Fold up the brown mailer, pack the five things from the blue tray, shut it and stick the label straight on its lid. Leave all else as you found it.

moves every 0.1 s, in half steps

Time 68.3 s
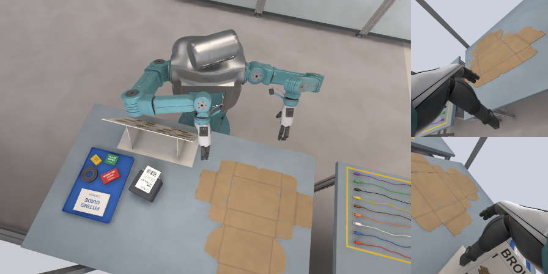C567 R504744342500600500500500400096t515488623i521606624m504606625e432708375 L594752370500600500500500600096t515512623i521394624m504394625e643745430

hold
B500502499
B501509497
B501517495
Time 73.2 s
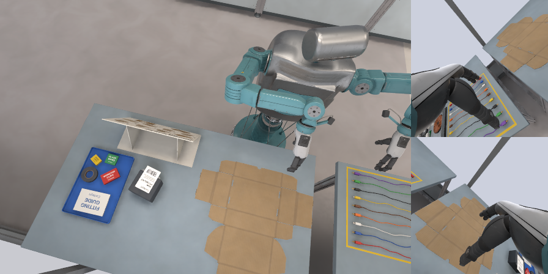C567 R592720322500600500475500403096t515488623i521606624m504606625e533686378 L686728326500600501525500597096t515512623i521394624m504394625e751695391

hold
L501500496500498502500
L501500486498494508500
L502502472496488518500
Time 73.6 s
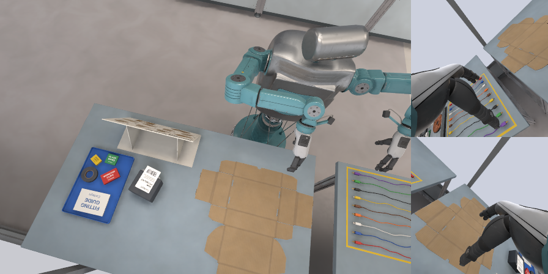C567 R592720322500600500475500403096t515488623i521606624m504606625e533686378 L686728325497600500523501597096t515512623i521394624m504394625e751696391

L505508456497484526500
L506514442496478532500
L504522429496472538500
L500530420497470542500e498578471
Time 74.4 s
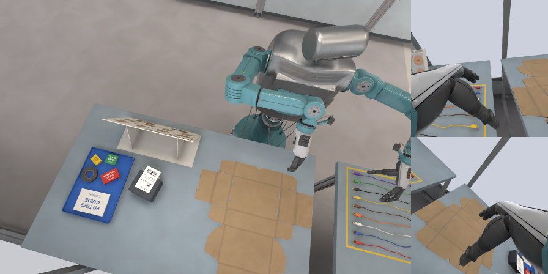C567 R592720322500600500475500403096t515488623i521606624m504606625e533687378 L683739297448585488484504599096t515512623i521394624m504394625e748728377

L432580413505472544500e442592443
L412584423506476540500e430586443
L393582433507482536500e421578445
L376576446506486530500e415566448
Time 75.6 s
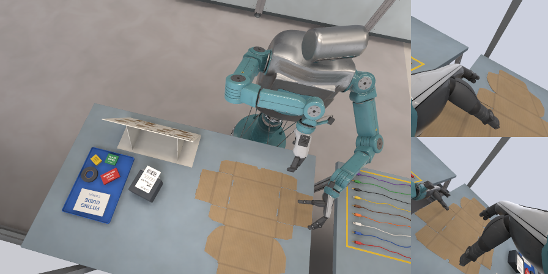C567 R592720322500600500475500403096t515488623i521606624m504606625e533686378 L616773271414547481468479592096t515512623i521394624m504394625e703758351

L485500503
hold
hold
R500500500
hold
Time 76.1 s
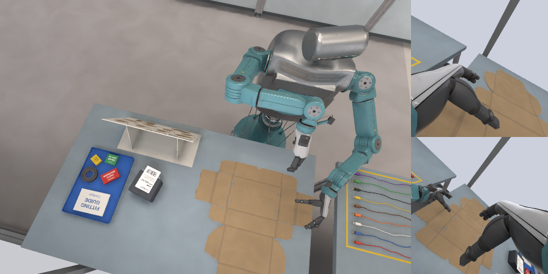C567 R592720322500600500475500403096t515488623i521606624m504606625e533686378 L615773271413546481469479593096t515512623i521394624m504394625e702758351

R502500500500500498500
R508504502502502492500
R516508503503504484500
R526512503507506475500e495514497
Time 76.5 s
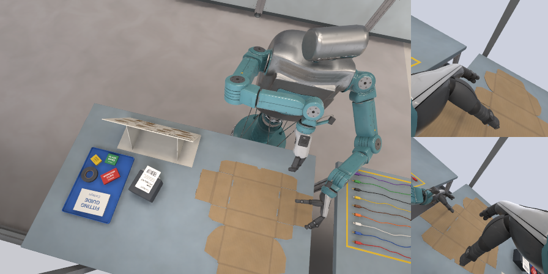C567 R594721323508600501473504404096t515488623i521606624m504606625e533688378 L615773271413546481469479593096t515512623i521394624m504394625e702758351

R536514505509508465500e492514498
R544514507513512456500e486520499
R551512510517516446500e486524497
R556506514521520439500e484530497
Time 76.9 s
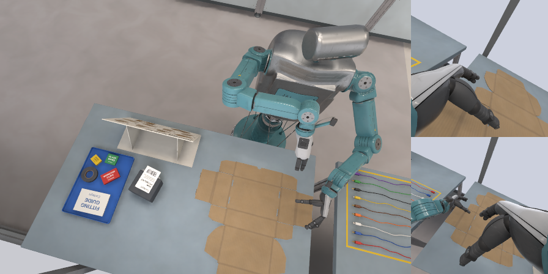C567 R606723325542590509468524408096t515488623i521606624m504606625e531691377 L615773271413546481469479593096t515512623i521394624m504394625e702758351

R560500514528526432500e485538495
R562490515536530426500e482544496
R561478512543534419500e480548498
R555464511552538415500e480550500
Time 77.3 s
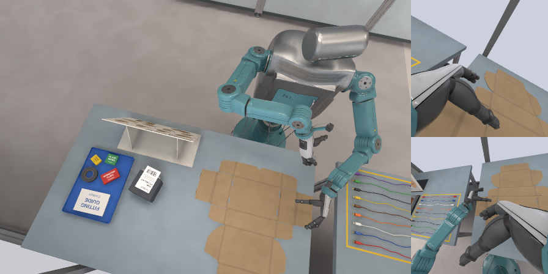C567 R621719328585550514474565428096t515488623i521606624m504606625e527700376 L615773271413546481469479593096t515512623i521394624m504394625e702758351

R544452503563542411500e479552502
R530440494572544407500e478552506
R513434484583544405500e478558508
R491430474593542405500e477560512
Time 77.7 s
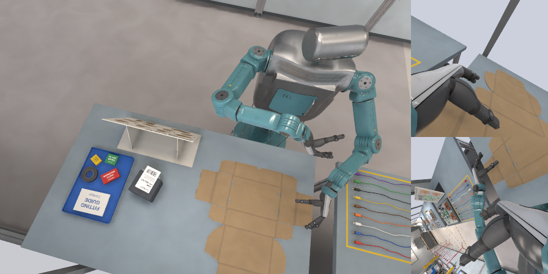C567 R626703326598482491516596479096t515488623i521606624m504606625e523711377 L615773271413546481469479593096t515512623i521394624m504394625e702758351

R472434459602540402500 L500502500
R450442447608536402500
R429454439613530398500
R410470431615526395500
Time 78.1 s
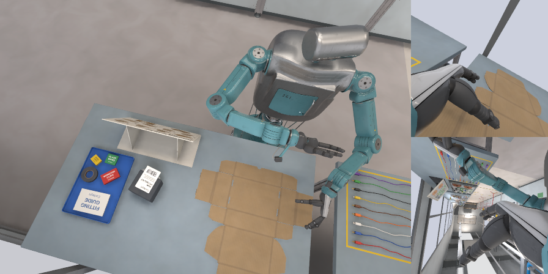C567 R613690312560450438578552534096t515488623i521606624m504606625e519724381 L615773271413546481469479593096t515512623i521394624m504394625e702758351

R396490428616522393500
R384510427613518388500
R378530430609514386500
R374552436603510384500
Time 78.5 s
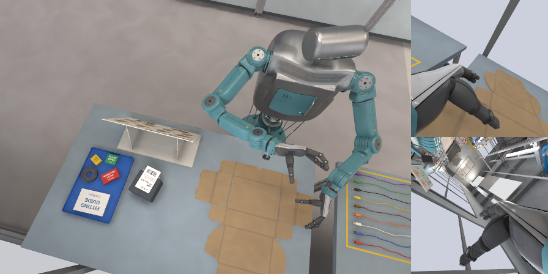C567 R587695295522488403583450525096t515488623i521606624m504606625e514735387 L615773271413546481469479593096t515512623i521394624m504394625e702758351

R373568443595512383500e488558536
R375584454587514383500e490554537
R379594465579516383500e490548539
R386602477572518386500e492542539
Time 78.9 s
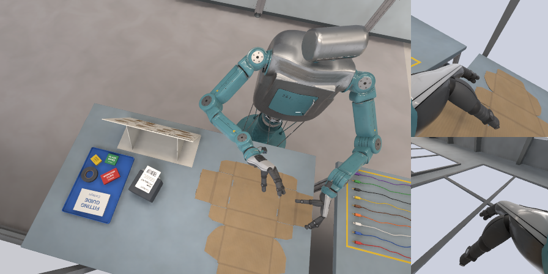C567 R560715286523533409514406469096t515488623i521606624m504606625e512746395 L615773271413546481469479593096t515512623i521394624m504394625e702758351

R394608489565522391500e492536537
R404610499560526398500e492532537
R413610507552528405500e493530535
R423604515546530414500e495526534
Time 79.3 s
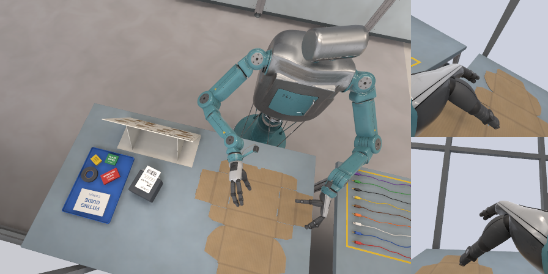C567 R541739287539547421445443439096t515488623i521606624m504606625e510753403 L615773271413546481469479593096t515512623i521394624m504394625e702758351

R432598523540532423500e496522532
R441590527536532432500e494518527
R452584527531530439500e495514524
R460572527526526450500e496510522
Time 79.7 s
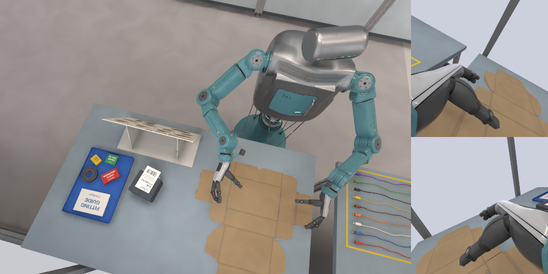C567 R531756292545546423417488445096t515488623i521606624m504606625e508757409 L615773271413546481469479593096t515512623i521394624m504394625e702759351

R468558526523524460500e498508518
R477548524519520467500e499508514
R484536519515516477500e498506510
R487524512509510486500e499502506
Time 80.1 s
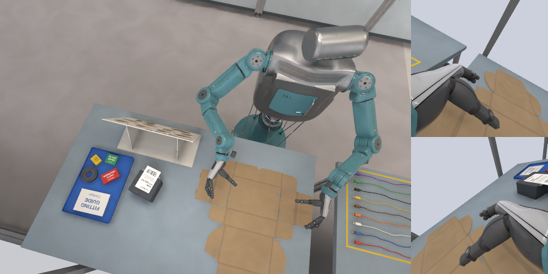C567 R525767297545546423411519459096t515488623i521606624m504606625e508758413 L615773271413546481469479593096t515512623i521394624m504394625e702758351

R495510505
R498502502502502498500
hold
R500500500500500500500
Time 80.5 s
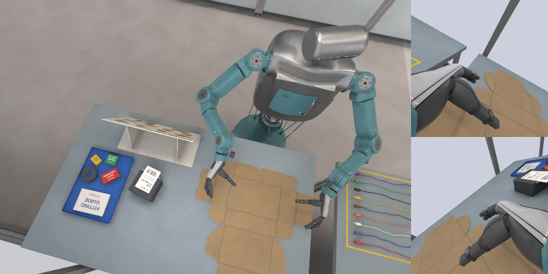C567 R524768298545546423410521461096t515488623i521606624m504606625e508758413 L615773271413546481469479593096t515512623i521394624m504394625e702758351

hold
R495512495t500505501i500495501m500495500 L499512496t500495501i500505501m500505500
R484540480500504500500t500510501i500490501m500489500 L497538487t500490501i500510501m500511500
R474564468500506500500t500511501i500488501m500488500 L496556481t500489501i500512501m500512500
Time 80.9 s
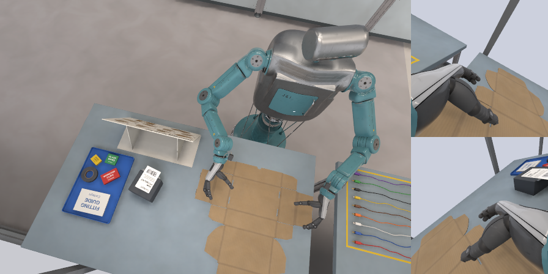C567 R522773295543546422410521462087t515495624i521597626m504598625e509760412 L614778270413546481469479593087t515505624i521403626m504402625e701759352

R473570464500506500500t500513500i500488500m500488500 L494556478t500487500i500512500m500512500
R476564467500506502500t500512500i500489500m500488500 L494548480500498500500t500488500i500511500m500512500
R483556472t500507500i500497500m500498500 L496544481t500494500i500503500m500502500
R490548478t500502500i500500499m500499500e518506481 L495540485i500500499m500501500
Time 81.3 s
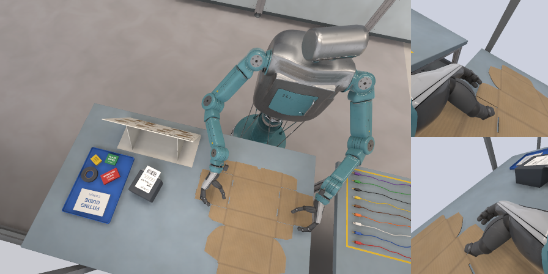C567 R517786288541546421409521465065t515508624i521587626m504589625e515763408 L613788265413546481468479592065t515493624i521413626m504412625e696762352

R495540485500502500500t500502500i500499500m500499500 L496532489t500498500i500501500m500501500
R498536489t500513500i500491500m500494500 L499526496t500487500i500509500m500506500
R499532496t500501500i500497500m500499500 L500526498t500499500i500503500m500501500
R500524498t500503500i500497500m500498500 L500522500t500497500i500503500m500502500
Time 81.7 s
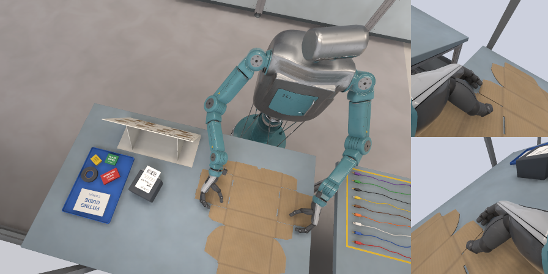C567 R517794286541546421409521465056t515513625i521582625m504585625e518765406 L613794264413546480468479592056t515487625i521418625m505415625e693763352

R500512500t500495500i500502500 Lt500505500i500498500
Ri500502500 Li500498500
L500506500
hold
Rm498500500 Lm498500500 B497500500
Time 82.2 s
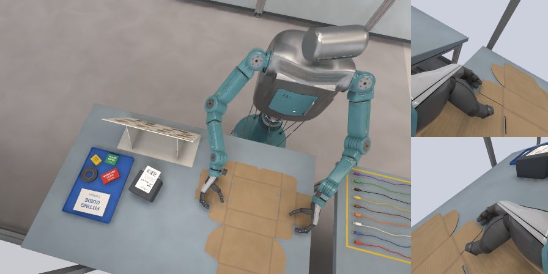C567 R517794286540546421408520465059t515510625i521584625m505584625e519765405 L613794264413546480468480593060t515491625i521416625m505416625e693763352

B485502501
R502506502 B470505502
B458507503
Lm497501501 B453508503
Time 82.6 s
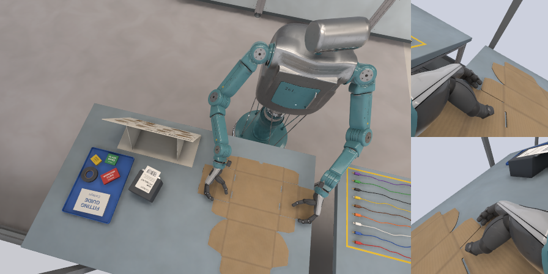C567 R524794298541546421409520464060t515510625i521584625m505584625e524765415 L620794277413545479468480592060t515491625i521416625m505415625e698763363

B456508502
Rm498500501 B468506502
B484503501
hold
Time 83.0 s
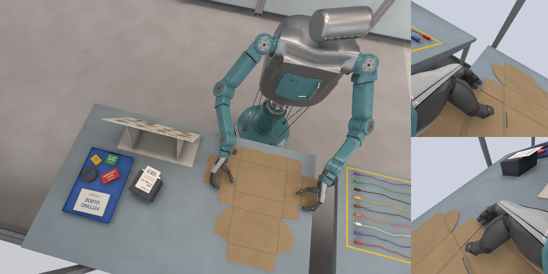C567 R530794310541546421409520464060t515510625i521584625m504584626e530765428 L626794289413545479467480592060t515491625i521416625m504417626e704763377

Lm499500499
Lm499498500
hold
Rm499503500 Lm499496501
Rm499504500 Lm499495501
Lm499494501
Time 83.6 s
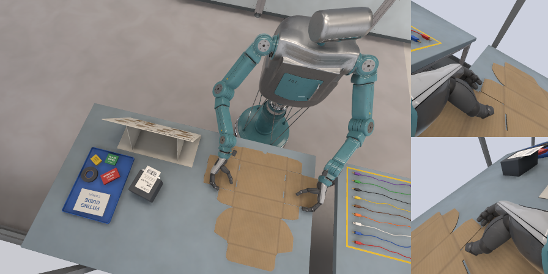C567 R529794309541546421409520464058t515510625i521584625m504582625e530765428 L625794288413546479467480592058t515491625i521416625m504419625e704763377

Rm499505501
Lm499493501
Rm499505501
R506502501500498500500 L506502501500500500500m499493501
R529502510500492500500m499505501 L527502510
R549504522502484498500m499504501 L549504522502504498500m499495501
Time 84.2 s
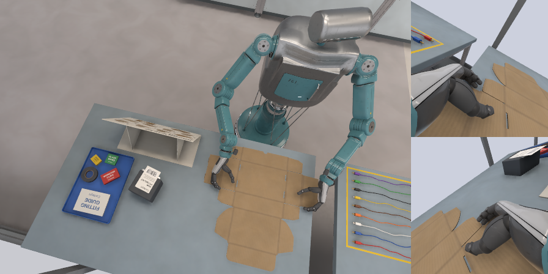C567 R533793310544545422410520461062t515510625i521584625m504588626e530766429 L628794289413545479467480592061t515491625i521416625m504413625e707764378

R560506537502472498500 L564504536504514499500m500497501
R557506548502462498500m499499500 L568504545502522498500
R552506557502458498500m499497500 L567506552502524500500m499500500
R546506565502458498500m498496500 L559506559502524500500m499502500
